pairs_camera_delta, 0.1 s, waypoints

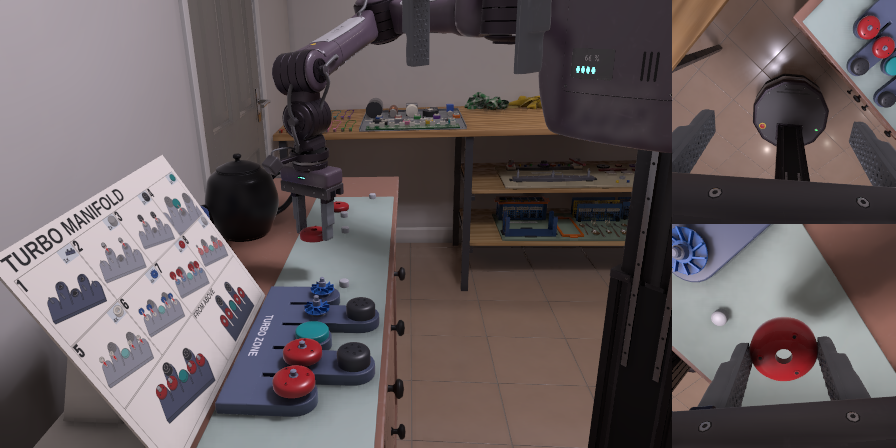R -40 11 1046, 5 93 36, -78 -19 60, 53. L 107 -139 461, 5 93 35, -56 -27 79, 110. Camera 475, -5 -93 -35

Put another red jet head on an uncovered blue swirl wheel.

R: position x=-1 y=+17 z=-44 rotation rx=-0.3 ry=-2.0 rz=-0.8 grip=-5 | L: position x=+0 y=-1 z=+0 rotation rx=+0.1 ry=+0.0 rz=+0.0
